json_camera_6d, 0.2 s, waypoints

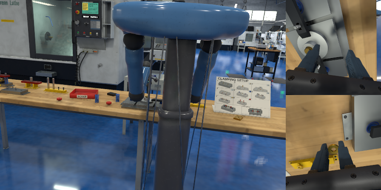R 275 6 1840, -2 92 40, -98 -10 18, 25. L 20 -10 1802, -2 91 41, -63 31 -72, 62. Base. Camera 600, 5 -96 -27
{"right": {"position": [0.275, 0.006, 1.840], "rotation": [-0.208, 0.388, -0.898, -0.978, -0.103, 0.182], "gripper": 0.025}, "left": {"position": [0.020, -0.010, 1.802], "rotation": [0.780, 0.274, -0.563, -0.625, 0.310, -0.716], "gripper": 0.062}, "base": [0.000, 0.000, 0.000]}

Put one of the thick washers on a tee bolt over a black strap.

{"right": {"position": [0.230, 0.000, 1.853], "rotation": [-0.207, 0.389, -0.898, -0.978, -0.109, 0.179], "gripper": 0.015}, "left": {"position": [-0.021, -0.002, 1.772], "rotation": [0.635, 0.362, -0.683, -0.772, 0.259, -0.581], "gripper": 0.062}, "base": [0.000, 0.000, 0.000]}
